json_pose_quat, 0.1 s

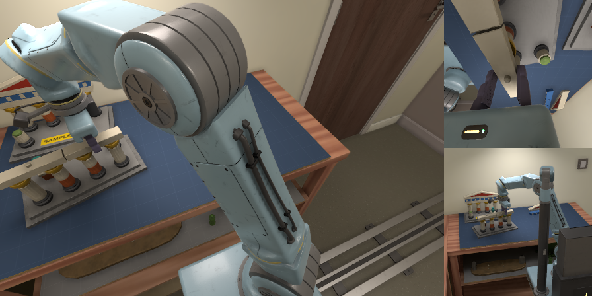R 461 305 140, 0 1 -100, 97 23 0, 36. Base. Camera 12 154 505, 61 -25 -75, -39 -92 0
{"arm": {"position": [0.461, 0.305, 0.140], "rotation": [0.002, -0.621, -0.784, -0.004], "gripper": 0.036}, "base": [0.000, 0.000, 0.000]}

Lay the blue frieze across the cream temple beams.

{"arm": {"position": [0.462, 0.304, 0.146], "rotation": [0.002, -0.621, -0.784, -0.003]}}
